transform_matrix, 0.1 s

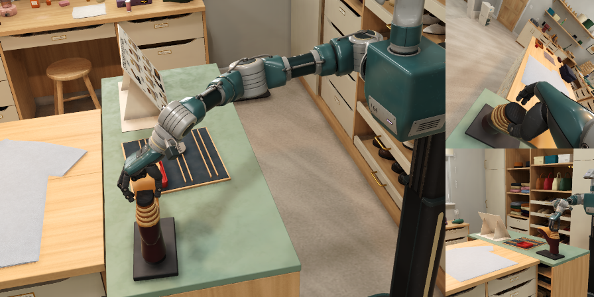R 760 -16 240, 1 1 -100, 98 -21 1, 50, tips 16 13 125, 23 79 126, 5 78 126, -10 42 58, -22 41 52. Base. Camera 879 1144 1129, -23 -80 -56, -95 31 -6
matrix: 0.206 0.979 0.010 0.760 0.978 -0.206 0.012 -0.016 0.014 0.008 -1.000 0.240; gripper: 0.050; thumb: 0.016 0.013 0.125; index: 0.023 0.079 0.126; middle: 0.005 0.078 0.126; ring: -0.010 0.042 0.058; little: -0.022 0.041 0.052
base: 0.000 0.000 0.000

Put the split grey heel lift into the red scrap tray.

matrix: 0.206 0.979 0.009 0.760 0.978 -0.206 0.011 -0.016 0.013 0.007 -1.000 0.239; gripper: 0.072; thumb: 0.016 0.003 0.125; index: 0.023 0.090 0.126; middle: 0.006 0.091 0.126; ring: -0.010 0.040 0.064; little: -0.022 0.040 0.057
